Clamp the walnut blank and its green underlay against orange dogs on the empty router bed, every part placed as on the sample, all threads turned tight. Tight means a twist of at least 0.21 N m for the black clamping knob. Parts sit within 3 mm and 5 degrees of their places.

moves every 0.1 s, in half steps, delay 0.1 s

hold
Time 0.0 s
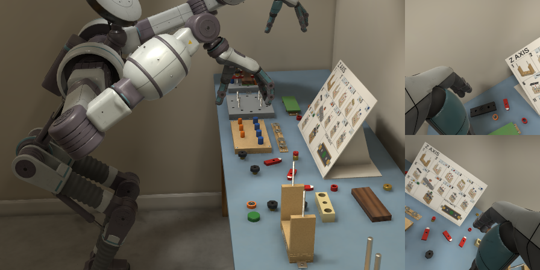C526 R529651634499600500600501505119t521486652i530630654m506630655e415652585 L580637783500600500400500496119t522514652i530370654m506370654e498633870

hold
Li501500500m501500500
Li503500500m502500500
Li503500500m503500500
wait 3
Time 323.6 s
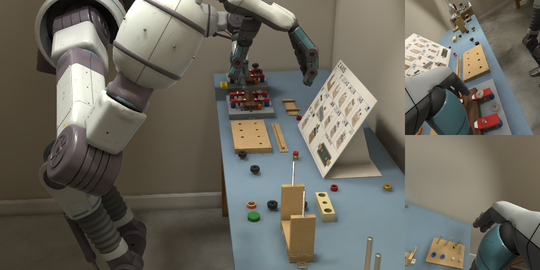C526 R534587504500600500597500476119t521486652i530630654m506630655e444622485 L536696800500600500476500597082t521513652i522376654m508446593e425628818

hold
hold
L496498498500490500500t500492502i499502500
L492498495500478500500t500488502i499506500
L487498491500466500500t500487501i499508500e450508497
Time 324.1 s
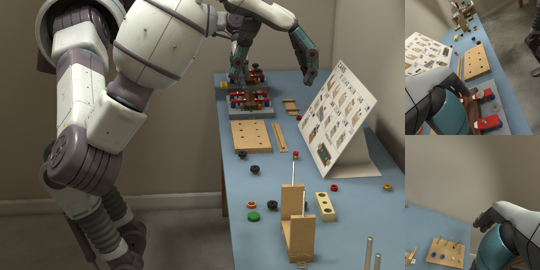C526 R535587504500600500597500476119t521486652i530630654m506630655e444622485 L535695800500600500469500595072t521507653i521383656m508446593e422626818

L483500488500458500500t500488500i500505498e437530488
L479502488500450500500t500490500e427532485
L479500490502444498500t500496500i500504499
L479504488502440498500t500496500i500504500
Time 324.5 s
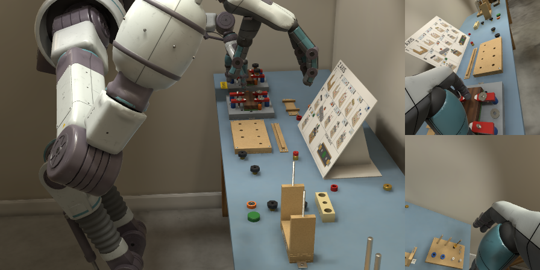C526 R534587504500600500597500476119t521486652i530630654m506630655e444622485 L532695797499600500439500579057t521494653i521389654m508446593e408631816

L477506486500438498500t500501500i500502500
L477508484500436500500t500496500i500505500m500500498
L477512486500436500500t500499500i500502500m501500500
L479512486502440498500t500501500m500500501
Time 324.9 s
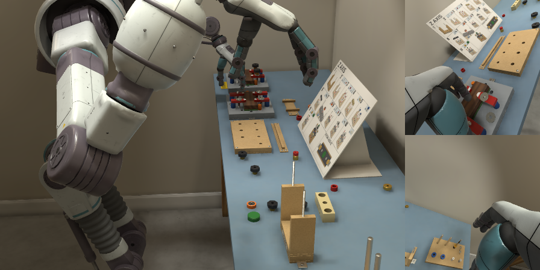C526 R534587504500600500597500476119t521486652i530630654m506630655e444622485 L527697794499600500410499544052t521492653i521394655m509446592e393637811

L479514486502444498500t500497500i500504500m500500499
L483512486500452500500t500499500i501500500m499500500
L487512491500464500500i500502500
L493508493500478500500i500498500m500500501
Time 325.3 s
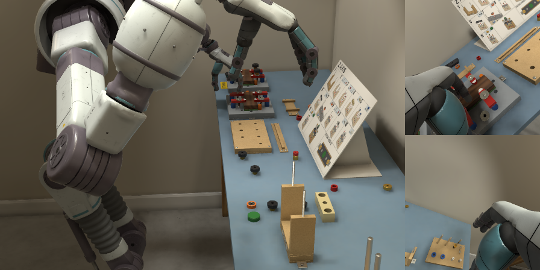C526 R534587504500600500597500476119t521486652i530630654m506630655e444622485 L523699792500600500401500512050t521491653i522395655m508446592e384644804

L496504496502490500500
hold
L500500500500500500500t500499500
L500502500
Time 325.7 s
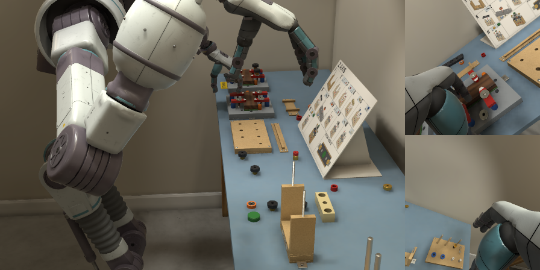C526 R534587504500600500597500476119t521486652i530630654m506630655e444622485 L523700791500600500400500507051t521491653i521394655m508446593e383646803

hold
L500506500
L496512496
L496522496
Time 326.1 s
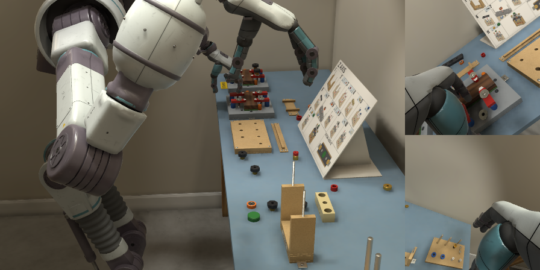C526 R534587504500600500597500476119t521486652i530630654m506630655e444622485 L523701791500600500400500507050t521490653i521394655m508446593e383646803

L498532498
L500536500
L500534500
L500526498
